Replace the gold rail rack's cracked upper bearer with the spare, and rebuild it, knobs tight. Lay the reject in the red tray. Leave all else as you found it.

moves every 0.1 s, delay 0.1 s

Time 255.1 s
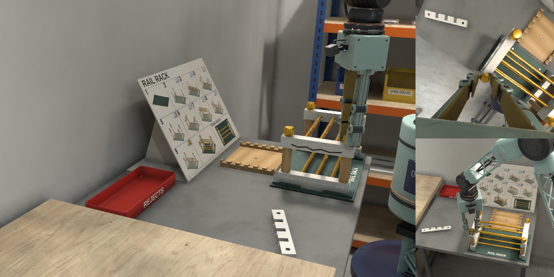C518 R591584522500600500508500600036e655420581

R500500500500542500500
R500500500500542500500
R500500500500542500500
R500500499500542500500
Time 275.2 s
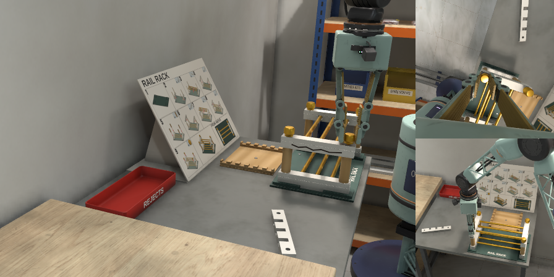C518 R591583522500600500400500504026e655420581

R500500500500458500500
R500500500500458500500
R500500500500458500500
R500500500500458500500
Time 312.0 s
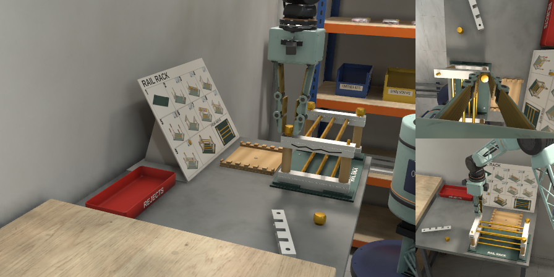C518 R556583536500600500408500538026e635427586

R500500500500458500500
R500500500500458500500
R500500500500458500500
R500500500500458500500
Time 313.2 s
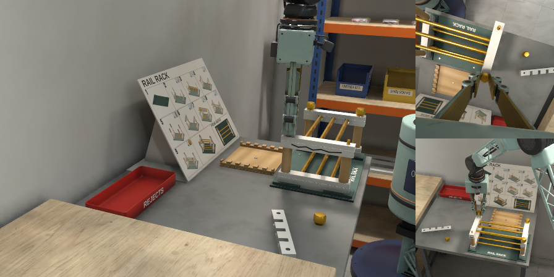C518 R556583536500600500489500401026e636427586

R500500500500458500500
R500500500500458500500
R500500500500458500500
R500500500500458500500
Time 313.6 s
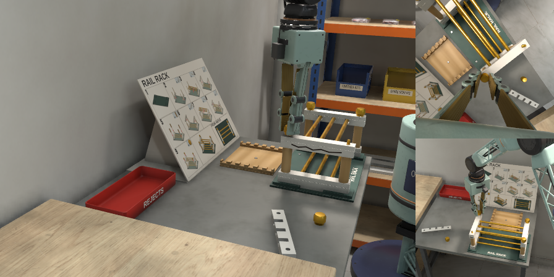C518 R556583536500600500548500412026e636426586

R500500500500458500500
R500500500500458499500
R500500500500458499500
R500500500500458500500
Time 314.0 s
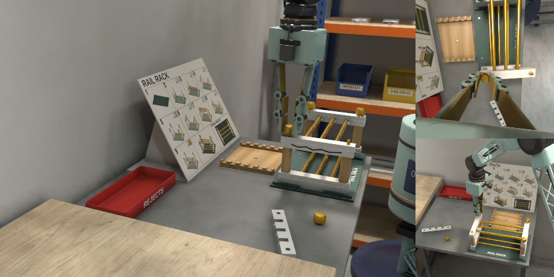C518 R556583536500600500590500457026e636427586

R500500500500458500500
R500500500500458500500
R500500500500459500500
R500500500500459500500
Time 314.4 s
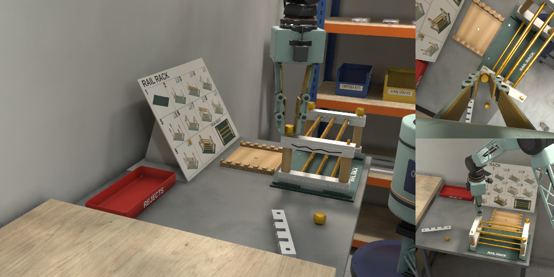C518 R556583536500600500600500509026e636427586

R500500500500458499500
R500500500500458500500
R500500500500458500500
R500500500500458500500
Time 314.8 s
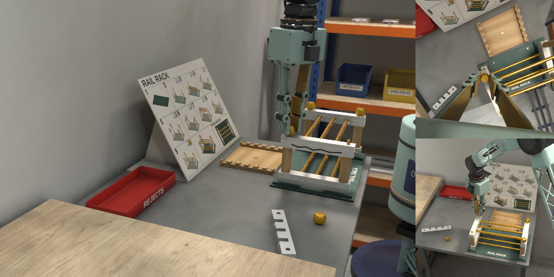C518 R556583536500600500571500570026e636426586

R500500500500458499500
R500500500500458500500
R500500500500458500500
R500500500500463500510
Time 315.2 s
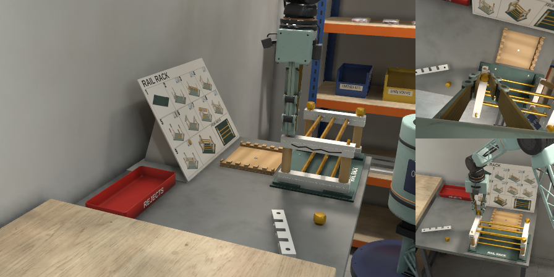C518 R556583536500600500517500599026e636426586

R500500500500478500500
R500500500500492500500
hold
hold
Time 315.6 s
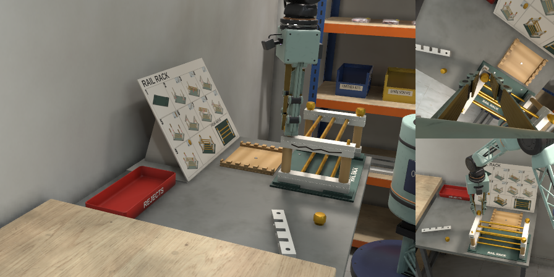C518 R556583536500600500497500600037e636426586

hold
hold
R500500500500517500500
R500500500500534500500
R500500500500542500500
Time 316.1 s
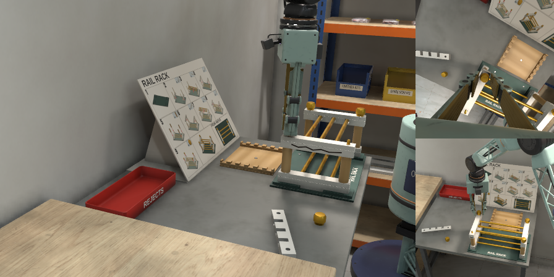C518 R556583536500600500520500598037e636426586

R500500500500542500500
R500500500500542500500
R500500500500542500500
R500500500500542500500
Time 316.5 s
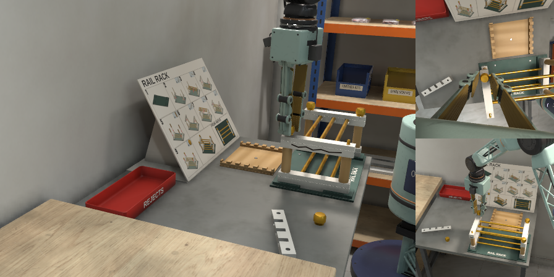C518 R556583536500600500568500573037e636426586

R500500500500542500500
R500500500500542500500
R500500500500542500500
R500500500500542500500
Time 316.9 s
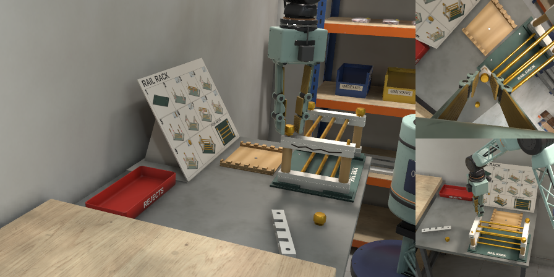C518 R556583536500600500599500513037e636426586

R500500500500542500500
R500500500500541500500
R500500500500542500500
R500500500500542500500
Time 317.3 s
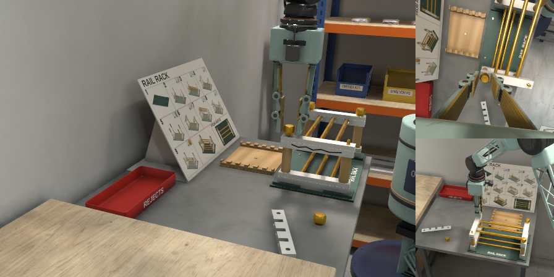C518 R556583536500600500592500460037e636426586

R500500500500542500500
R500500500500541500500
R500500500500542500500
R500500500500542500500
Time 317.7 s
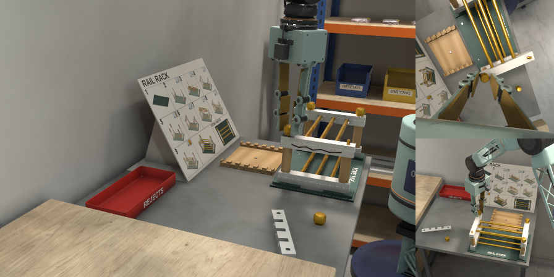C518 R556583536500600500552500414037e636426586

R500500500500542500500
R500500500500542500500
R500500500500541500500
R500500500500541500500
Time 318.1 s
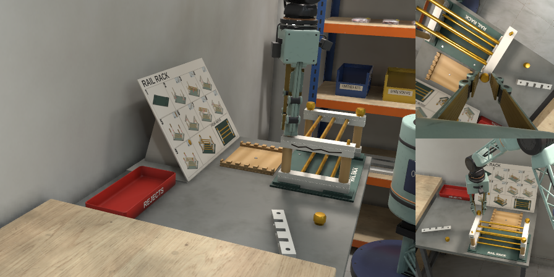C518 R556583536500600500485500401037e636427586

R500500500500542500500
R500500500500542500500
R500500500500542500500
R500500500500542500500
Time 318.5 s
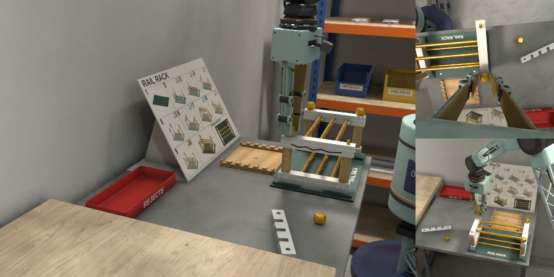C518 R556583536500600500430500428037e636427586

R500500500500542500500
R500500500500542500500
R500500500500542500500
R500500499500542501500
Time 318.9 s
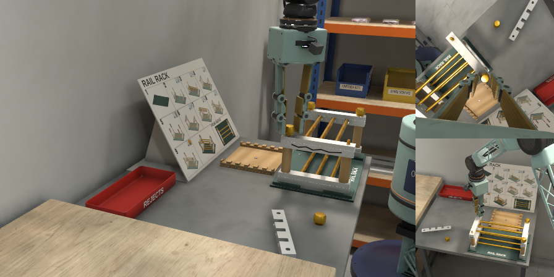C518 R556583536500600500403500474037e635427586

R500500499500542501500
R500500500500541500500
R500500501500536500478
R500500500500522500500
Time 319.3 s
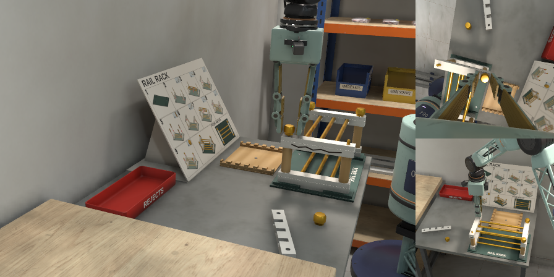C518 R556583536500600500406500534037e636427586

R500499500500508500500
R500500500
R500500500500500500500
hold
hold
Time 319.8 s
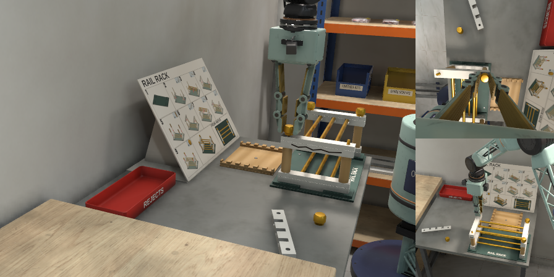C518 R556583536500600500411500546026e636427586

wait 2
R500500500500483500500
R500500500500465500500
R500500500500458500500
R500500500500458500500
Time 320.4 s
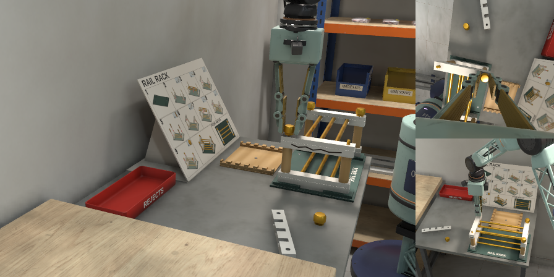C518 R556583536500600500401500516026e636427586

R500500500500458500500
R500500500500458500500
R500499500500458500500
R501499500500458499500
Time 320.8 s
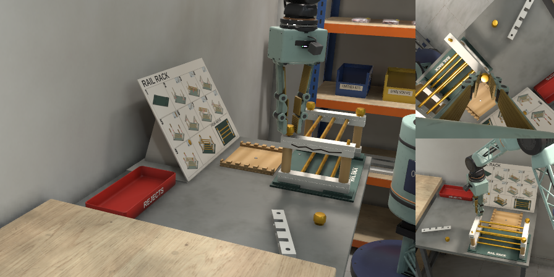C518 R556583536500600500407500463026e636426586

R501500500500458499500
R500500500500458500500
R500499500500458500500
R500499500500458500500
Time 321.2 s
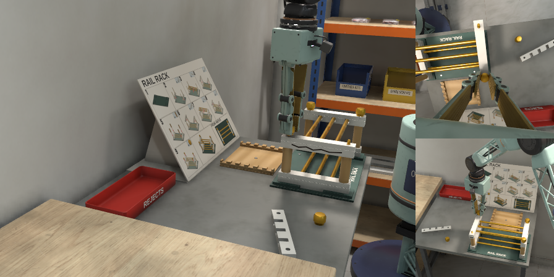C518 R556583536500600500452500412026e636426586

R500500500500458500500
R500499500500458500500
R500499500501458500500
R500499500501458500500
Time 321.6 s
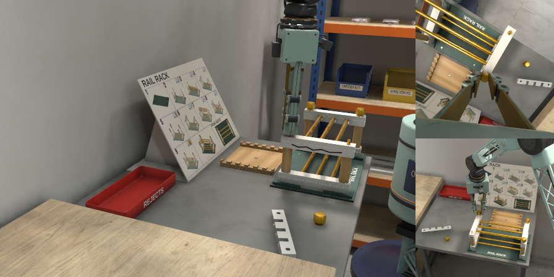C518 R556583536500600500512500401026e636426586

R500500500500458500500
R500500500500458500500
R500499500500458500500
R500499500501458500500
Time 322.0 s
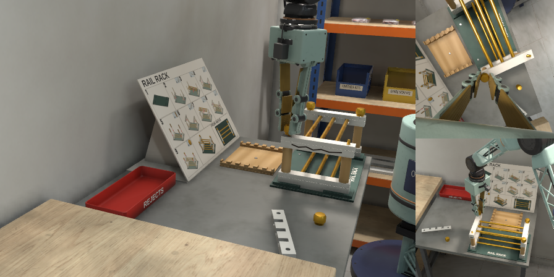C518 R556583536500600500567500426026e636426586

R500499500501458500500
R500500500500458500500
R500500500500458500500
R500499500500457500500
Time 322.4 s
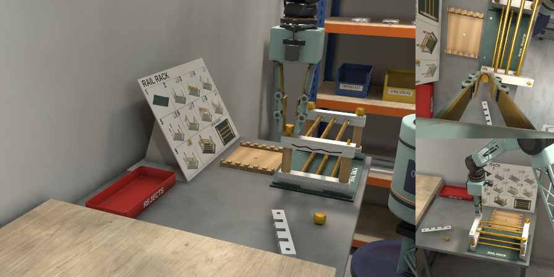C518 R556583536500600500596500471026e636426586

R500499500501457500500
R500499500500458500500
R500500500500458500500
R500500501500458500500
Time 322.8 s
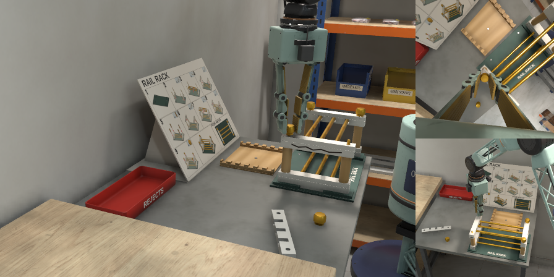C518 R556583536500600500592500540026e636426586

R500499500500458500500
R500499500500459500500
R500499500500458500500
R500499500500458500500
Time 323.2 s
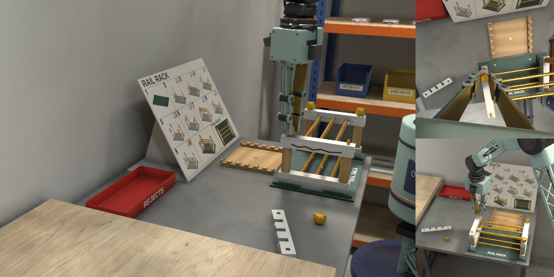C518 R556583536500600500558500581026e636426586

R500499500500458500500
R500498500500463500500
R500496500500478500500
R500495500
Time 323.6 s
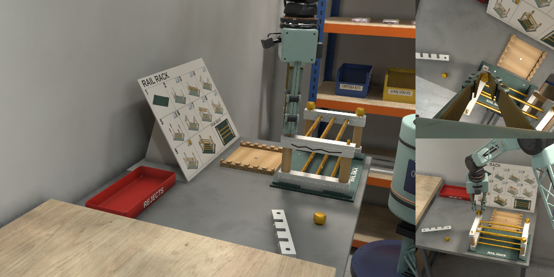C518 R557582536500600500498500600026e636426586

hold
R500498500
hold
hold
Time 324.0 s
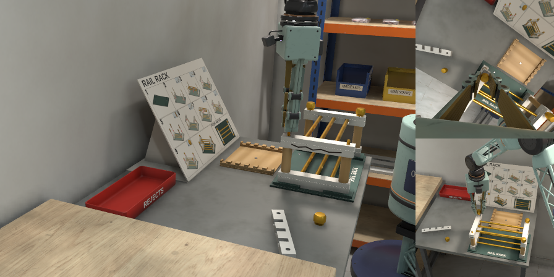C518 R557581536500600500496500600026e637426586

R499492500500503500500
R498484499500507500500
R491484495500514500500
R483494489500521500500
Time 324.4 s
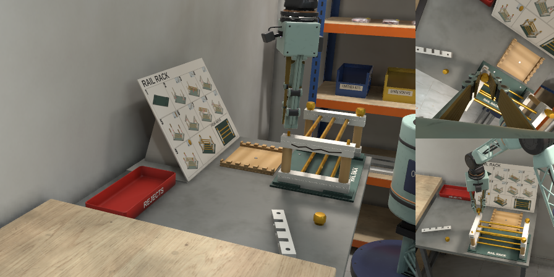C518 R556576536499600500504500600026e638425587

R477506485500529499500
R476514484500535500500
R476519485500537501500
R478520486500537501500
